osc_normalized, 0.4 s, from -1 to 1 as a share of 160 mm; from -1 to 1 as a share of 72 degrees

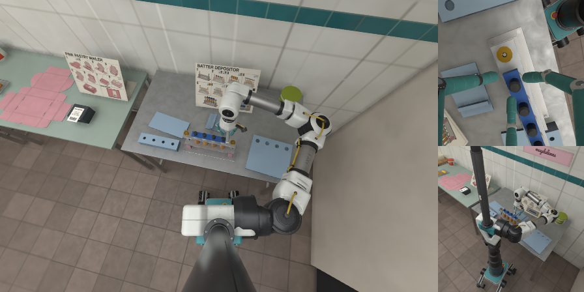R 424 -46 242, 1 0 -100, -46 89 0, 38, tips 0 -27 199, 21 13 199, -21 13 199. Base. Head 0 69. Camera 38 -4 1094, 36 0 -93, 0 -100 0

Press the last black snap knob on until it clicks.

[-0.110, -0.517, 0.058, 0.000, 0.000, 0.000, 0.27, 0.000, -0.006, 0.000, 0.003, -0.003, -0.002, -0.007, -0.004, 0.000, 0.000, 0.000, 0.000, 0.000, 0.000]
